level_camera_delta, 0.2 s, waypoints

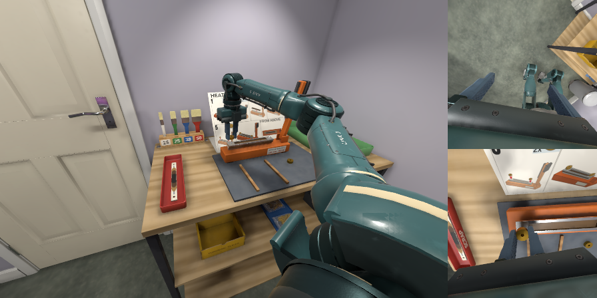R 31 263 580, 0 100 1, 89 0 46, 23. L -394 165 -70, 0 100 0, 74 0 67, 110. Base. Head -42 29. Camera 385, 0 49 87, 100 0 0

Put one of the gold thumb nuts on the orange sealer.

R500504498499500500477 L500500500 B500500500
